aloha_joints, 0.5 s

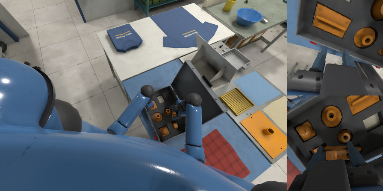R joints -14 1 103 15 -103 -97, 417 -73 107, -5 25 -97, 91 41 6, 63. L joints -18 -2 104 0 -102 -18, 404 113 88, 0 1 -100, -58 -82 -1, 44. Torso joints 781. Base. Camera 90 22 888, 44 16 -89, 34 -94 0
[-0.310, -0.041, 1.823, -0.006, -1.782, -0.308, 0.47, -0.242, 0.013, 1.797, 0.266, -1.793, -1.700, 0.67, 0.781, 0.000, 0.000, 0.000]

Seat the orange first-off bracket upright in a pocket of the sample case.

[-0.308, -0.042, 1.824, -0.005, -1.782, -0.312, 0.47, -0.406, 0.344, 1.328, 0.252, -1.658, -1.821, 0.60, 0.781, 0.000, 0.000, 0.000]
